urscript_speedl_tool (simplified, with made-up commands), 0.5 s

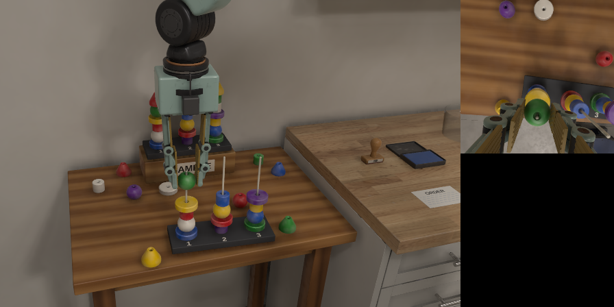R -72 534 883, 1 100 0, 97 0 25, 41. Base. Camera 720, 2 47 88, 100 -5 0

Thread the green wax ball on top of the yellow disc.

speedl(in_tool([0.000, 0.000, 0.071, 0.00, 0.01, 0.00]), a=5)
rq_move(180)
set_base([0.000, 0.000, 0.000])
